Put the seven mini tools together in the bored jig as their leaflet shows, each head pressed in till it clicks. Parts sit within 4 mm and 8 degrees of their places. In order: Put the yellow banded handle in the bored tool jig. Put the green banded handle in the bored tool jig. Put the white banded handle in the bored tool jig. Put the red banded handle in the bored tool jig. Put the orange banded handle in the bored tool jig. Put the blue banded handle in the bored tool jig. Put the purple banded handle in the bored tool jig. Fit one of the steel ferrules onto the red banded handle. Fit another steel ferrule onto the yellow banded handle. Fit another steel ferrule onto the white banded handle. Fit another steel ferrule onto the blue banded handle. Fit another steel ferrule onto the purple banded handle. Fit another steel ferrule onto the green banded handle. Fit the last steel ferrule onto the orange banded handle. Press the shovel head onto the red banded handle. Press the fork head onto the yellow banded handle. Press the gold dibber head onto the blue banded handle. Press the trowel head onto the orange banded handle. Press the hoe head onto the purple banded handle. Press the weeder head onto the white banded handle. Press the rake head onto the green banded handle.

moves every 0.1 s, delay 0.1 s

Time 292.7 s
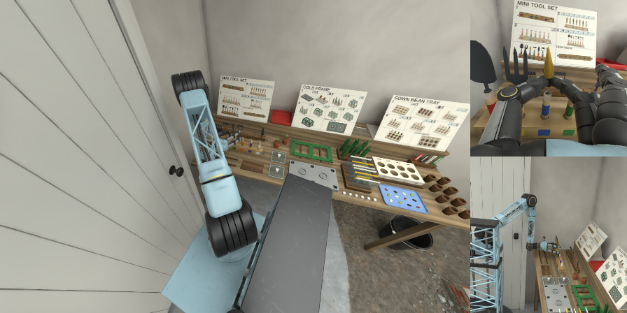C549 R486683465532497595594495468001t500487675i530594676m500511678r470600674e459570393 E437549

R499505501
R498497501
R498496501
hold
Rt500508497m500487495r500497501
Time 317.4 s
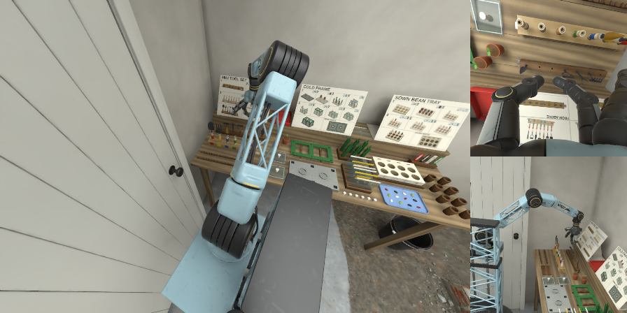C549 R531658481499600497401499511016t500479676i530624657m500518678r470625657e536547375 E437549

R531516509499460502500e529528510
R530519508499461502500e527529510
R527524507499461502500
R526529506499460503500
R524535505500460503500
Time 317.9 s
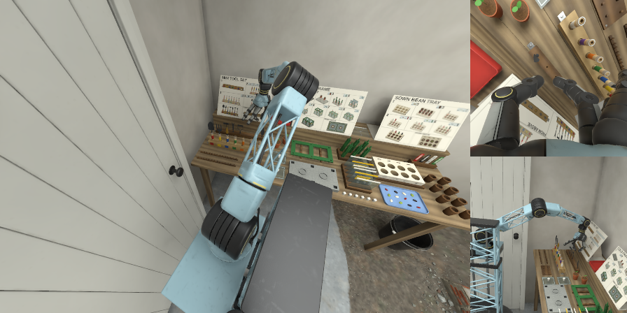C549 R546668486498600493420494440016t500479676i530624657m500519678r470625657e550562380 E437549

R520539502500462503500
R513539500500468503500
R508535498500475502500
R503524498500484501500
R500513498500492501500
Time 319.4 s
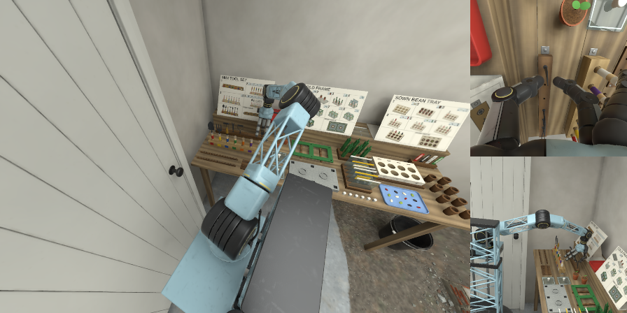C549 R554690486497599490473489404016t500479676i530624657m500519678r470625657e561581385 E437549

R500515501
R500516501
R501513500
R501510499t500502500m500499500
R500506499t500505500m500495500
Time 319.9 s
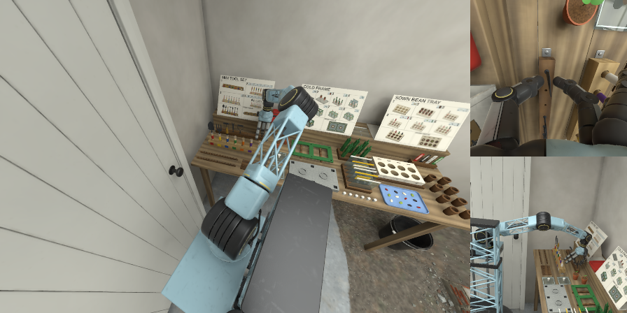C549 R555698486497599490473489404016t500479676i530624657m500519678r470625657e562585386 E437549

R499503500
R500501500t500505500m500495500
Rt500505500m500495500
Rt500505500m500495500
Rt500505500m500495500
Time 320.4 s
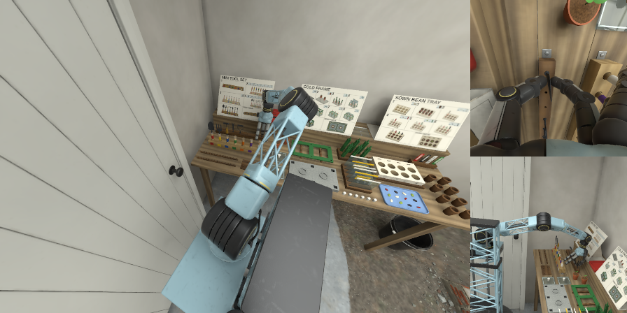C549 R555699486497599490473489404003t500486676i530624657m500512678r470625657e562586387 E437549

Rt500505500m500495500
Rt500508496i500497503m500486493r500497503
Rt500517491i500494505m500473484r500493506
Rt500524486i500493506m500463476r500493506
R499499500i500492506r500492506
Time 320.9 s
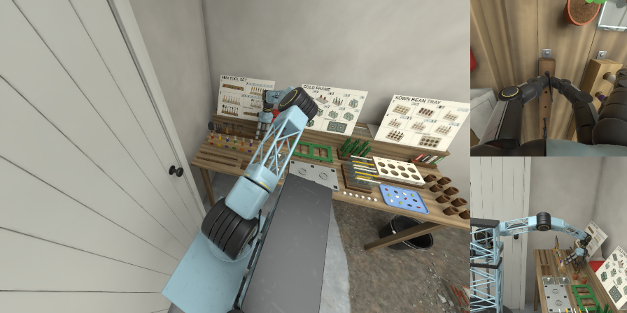C549 R555699486497599490473489404000t500489675i530621660m500508677r470620661e562586387 E437549

R499493500t500524487i500492506r500492506
R500486500i500492506m500464477r500492506
R500479499i500492505r500492505
R497474497i500492505r500492505
R488466491i500492505r500492505
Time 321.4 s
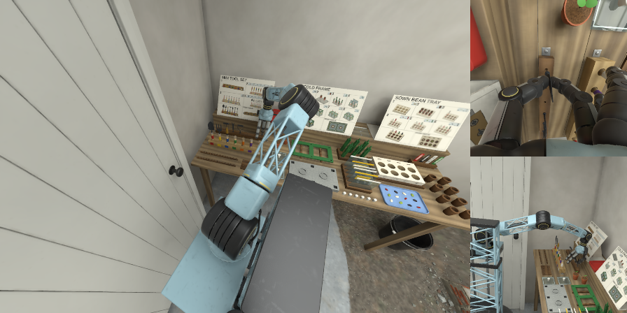C549 R554693486497599490473490404000t500490675i530609669m500508677r470608669e561583386 E437549

R477461483i500492505r500492505
R465461475i500492504e494460480
R456465469e492458478
R450471465i500496502r500499500e488459478
R449475464i500497501e486462479
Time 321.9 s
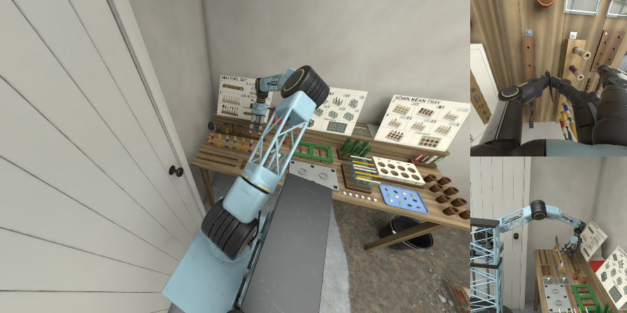C549 R538674474498600491473491404000t500490675i530598675m500508677r470600675e558564376 E437549

R453480466i500497501r500499500e486468481
R459485471r500497501e487475485
R471491479
R483495488r500496501
R492498495
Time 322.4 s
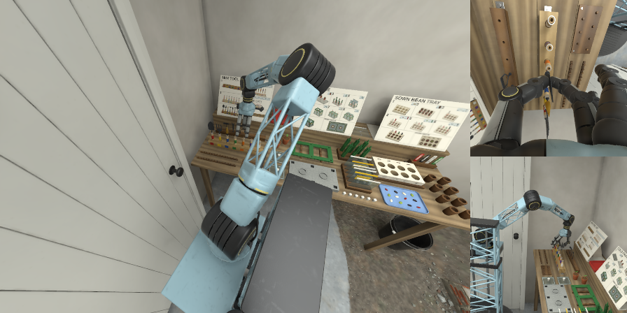C549 R518666459498600491473491404000t500490675i530594676m500508677r470596676e551547367 E437549

R496499498
R498499499
R499499499
hold
hold
R501511500499501500500
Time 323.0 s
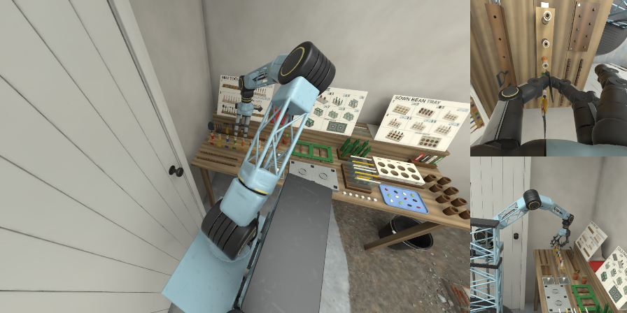C549 R516665458497599490473490404000t500490675i530594676m500508677r470594676e550546366 E437549

R501521500498501501500
R501519500499501501500
R501510500
R500506499
R499508500
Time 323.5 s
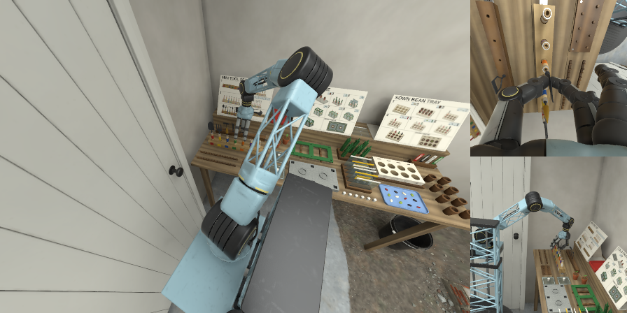C549 R516673458496599489472488405000t500490675i530594676m500508677r470594676e551550369 E437549

R500509500
R500508499
R500510499
R500514500
R499514500
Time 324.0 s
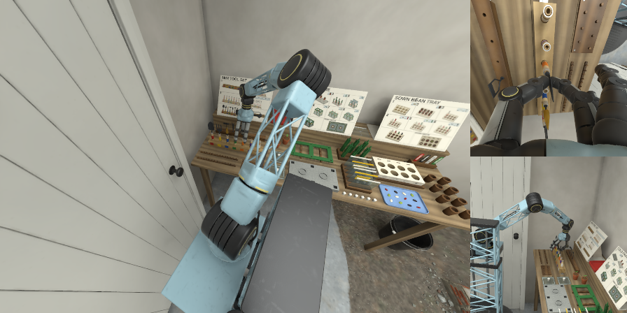C549 R516677458496599489472488405000t500490674i530594676m500508677r470594676e552552371 E437549

R499515499
R500513500
hold
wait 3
R500504498
R500500498t500516492m500471484
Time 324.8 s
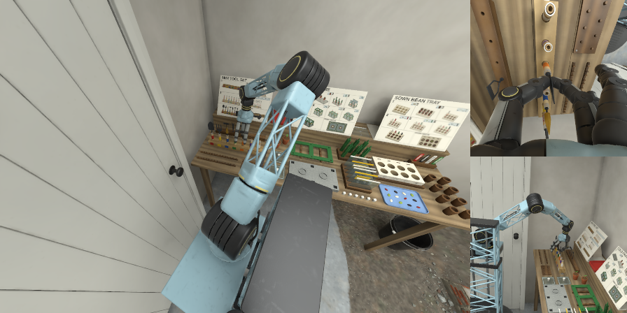C549 R516679459496599489472488405000t500491674i530594676m500509677r470594676e552553372 E437549

R499499499t500506498m500489496
Rt500500499m500500501
Rm500500499
Rt500500499m500500499
Rt500500499m500500499
Rt500497500i500502499m500502500r500502499
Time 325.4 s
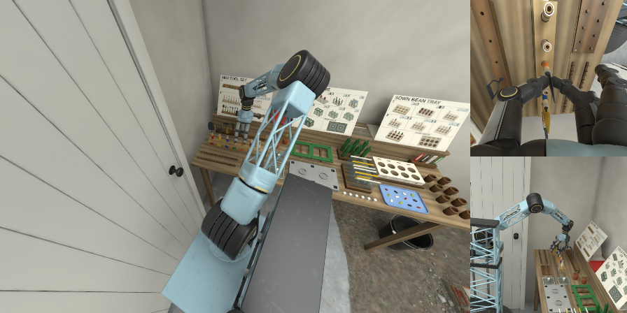C549 R516679458496599489472488405000t500489674i530594676m500512678r470594676e551553371 E437549

Rt500491501i500511494m500507500r500512495
Rt500488502i500520489m500509500r500520489
Rt500492501i500520488m500506500
Rt500496501i500514491m500502500r500516489
Ri500511492r500512491
R500499500i500508493r500509493
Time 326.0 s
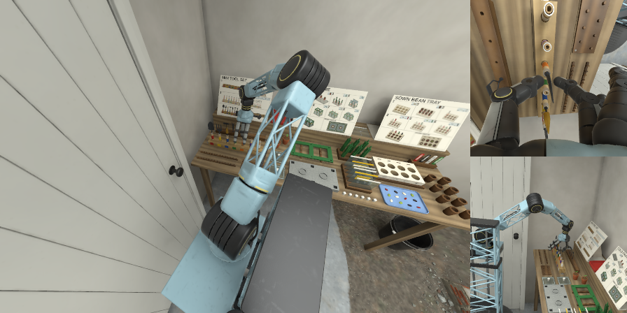C549 R516679458496599489472488405018t500479675i530616664m500520678r470615665e551553371 E437549

R500493500i500506495r500505496
R500484500e501495495
R500475500r500501499e500491492
R500469500e497488490
R500468500t500502499i500498501m500496499e496488490
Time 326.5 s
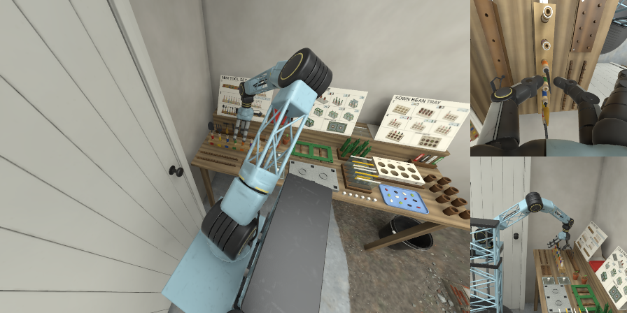C549 R516673458496599489472488405018t500478676i530625657m500520678r470624657e551550369 E437549

R500469503t500501500i500499500m500499500e496491493
R499476516t500502499i500499500m500497499e495501504
R497485531t500500501i500502499m500501501r500504496e492513519
R494499548i500501500e489528534
R492511558500499499500i500501500e485541545
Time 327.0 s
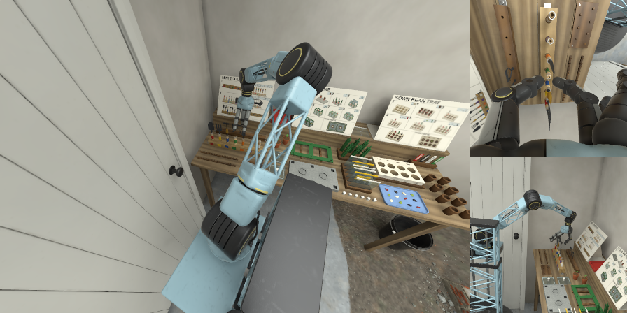C549 R516658465496599489472488405015t500480675i530624657m500517677r470622660e549548369 E437549

R492525561501499499500r500503497
R493535556
R495542543
R496543530502499499500
R498534516r500503497
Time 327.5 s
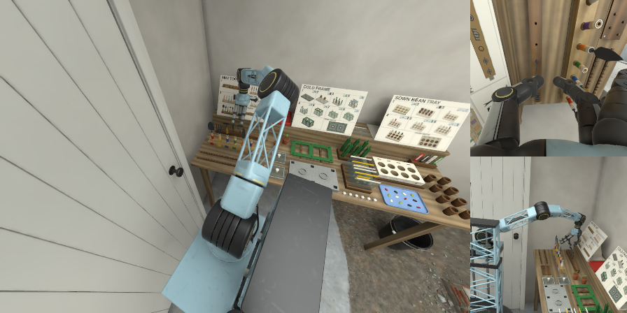C549 R512671493496599488473487405016t500479676i530624658m500519678r470621660e539574392 E437549

R499521505
R500510501
R499505500r500503497
hold
R500501500r500503497
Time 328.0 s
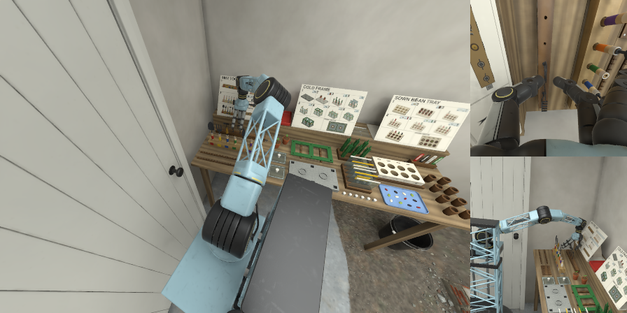C549 R511682498497599490473489404016t500479676i530624658m500519678r470619662e537581397 E437549

Rr500503497
Rr500506494
hold
hold
R500505500
R500511501
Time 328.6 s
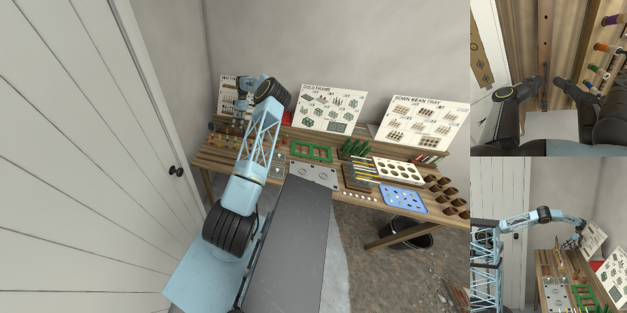C549 R511682498497599490473489404016t500479676i530624658m500519678r470619662e537581397 E437549

R500516501
R500517501
R500514500
R500510500t500503500m500498500
R500506500t500506500m500494500
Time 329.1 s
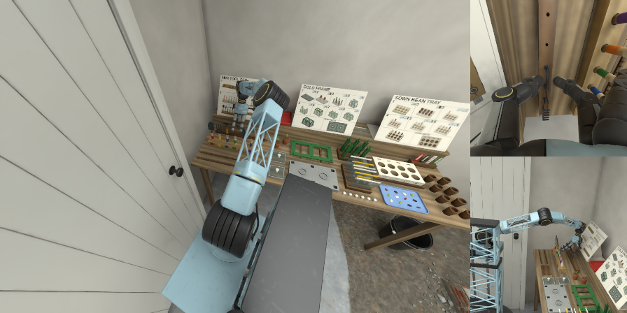C549 R512690499497599490473489404016t500479676i530624658m500519678r470619662e537585398 E437549

R500503500
Rt500506500m500494500
Rt500506500m500494500
Rt500506500m500494500
Rt500502499i500501499m500498499
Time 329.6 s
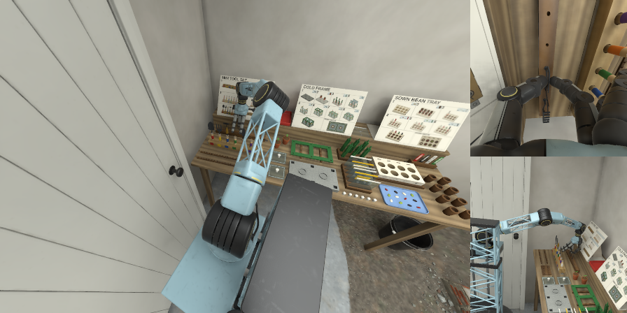C549 R512692499497599490473489404000t500487676i530624658m500511679r470619662e537586399 E437549

Rt500510495i500499501m500484492r500504497
Rt500519490i500495504m500471483r500501500
Rt500525486i500492507m500463476r500496503
Rt500524487i500492507m500464477r500491507
R500499500i500492506r500492506
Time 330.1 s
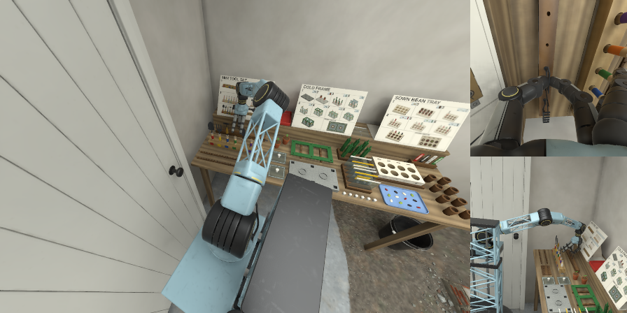C549 R512692499497599490473489404000t500490675i530618663m500508677r470616664e537586399 E437549

R500493500i500492505r500495503
R500485499i500495503r500498501e502495497
R500477499
R501471497
R504460490
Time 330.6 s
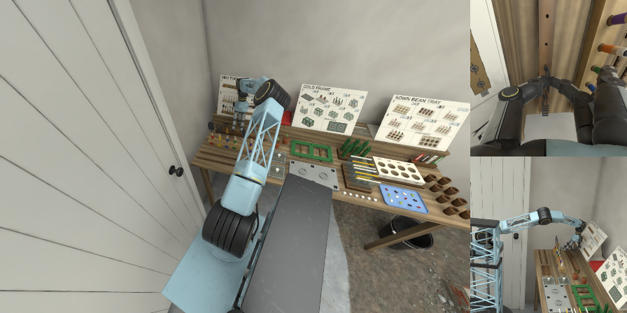C549 R512684498497599490473490404000t500490675i530603673m500508677r470604673e538583398 E437549

R509452479
R516452464
R520458452e526451457
R523468443
R525476440
